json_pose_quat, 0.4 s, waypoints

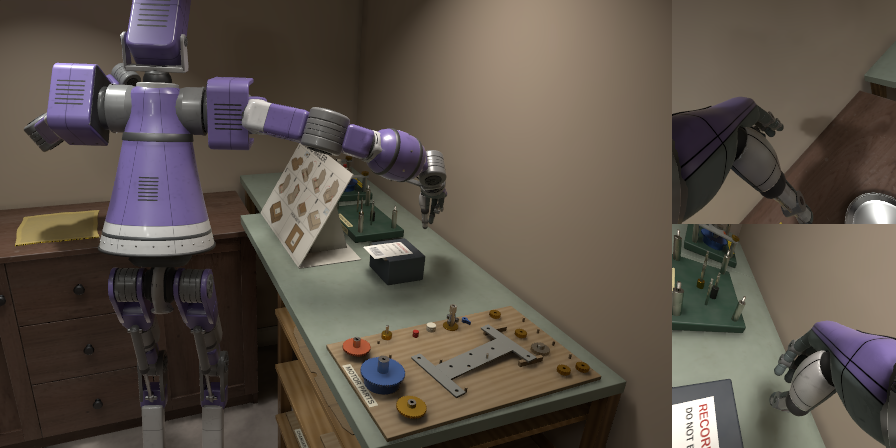R -13 -716 141, 6 -2 -100, 92 -39 6, 21, tips 15 29 124, 24 65 125, 6 64 125, -10 40 66. L 496 175 244, 0 0 -100, -100 0 0, 96, tips 15 12 123, 21 -106 124, 4 -106 125, -13 -107 122. Base. Camera -1408 -377 725, 92 -6 -39, -4 -100 4
{"right": {"position": [-0.013, -0.716, 0.141], "rotation": [0.025, 0.834, 0.551, 0.020], "gripper": 0.021, "thumb": [0.015, 0.029, 0.124], "index": [0.024, 0.065, 0.125], "middle": [0.006, 0.064, 0.125], "ring": [-0.010, 0.040, 0.066]}, "left": {"position": [0.496, 0.175, 0.244], "rotation": [0.000, 0.707, -0.707, 0.000], "gripper": 0.096, "thumb": [0.015, 0.012, 0.123], "index": [0.021, -0.106, 0.124], "middle": [0.004, -0.106, 0.125], "ring": [-0.013, -0.107, 0.122]}, "base": [0.000, 0.000, 0.000]}

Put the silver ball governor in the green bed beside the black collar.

{"right": {"position": [-0.068, -0.748, 0.117], "rotation": [0.024, 0.863, 0.505, 0.013], "index": [0.024, 0.064, 0.125], "ring": [-0.010, 0.041, 0.064]}, "left": {"position": [0.496, 0.175, 0.245]}, "base": [-0.001, 0.000, 0.000]}
